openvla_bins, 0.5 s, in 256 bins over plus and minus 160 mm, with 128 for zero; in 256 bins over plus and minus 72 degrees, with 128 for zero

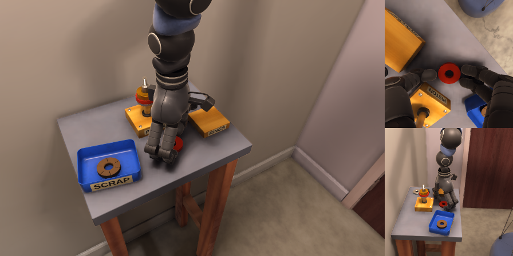R -47 37 629, -5 71 70, -32 66 -68, 48, tips 0 -36 158, 15 35 160, -15 34 160. Camera 476, 5 -71 -70

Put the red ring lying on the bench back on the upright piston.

128 128 128 128 128 128 65 128 132 128 128 125 128 128 125 128
